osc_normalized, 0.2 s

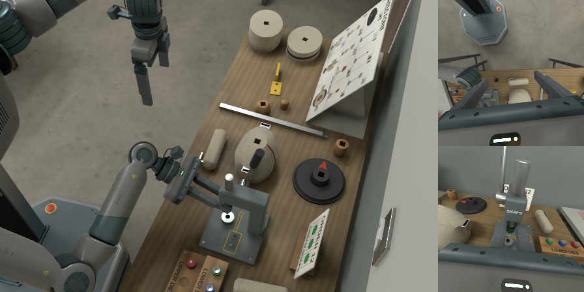R 691 73 893, 90 -9 -43, -10 -99 0, 23. L 449 268 1101, 0 0 -100, 0 100 0, 128. Camera 800 -493 1990, -13 56 -82, 97 24 0

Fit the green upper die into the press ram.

[-0.002, -0.002, 0.001, 0.000, 0.001, 0.208, 1.00, 0.000, 0.000, 0.000, 0.000, 0.000, 0.000, -1.00]
